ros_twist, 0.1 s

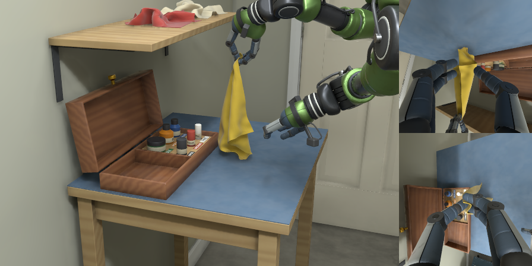R 423 -84 294, 33 -41 -85, -94 -5 -33, 0, tips 0 -2 145, 12 4 146, -12 6 147. L 288 48 129, 56 -53 -64, 69 73 0, 30, tips 0 24 145, 12 -23 147, -12 -23 147. Base. Camera 92 1270 559, 30 -90 -33, -95 -31 0

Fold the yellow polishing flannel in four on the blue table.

right_twist: {linear: {x: 0.000, y: 0.000, z: 0.000}, angular: {x: 0.01, y: 0.02, z: -0.43}}
right_gripper: {position: 0.000}
right_thumb: {thumb_x: 0.000, thumb_y: 0.000, thumb_z: 0.000}
right_index: {index_x: 0.000, index_y: 0.000, index_z: 0.000}
right_middle: {middle_x: 0.000, middle_y: 0.000, middle_z: 0.000}
left_twist: {linear: {x: 0.026, y: -0.062, z: -0.016}, angular: {x: -0.02, y: 0.01, z: 0.55}}
left_gripper: {position: 0.030}
left_thumb: {thumb_x: 0.000, thumb_y: 0.000, thumb_z: 0.000}
left_index: {index_x: 0.000, index_y: 0.000, index_z: 0.000}
left_middle: {middle_x: 0.000, middle_y: 0.000, middle_z: 0.000}
cmd_vel: {linear: {x: 0.000, y: 0.000}, angular: {z: 0.00}}
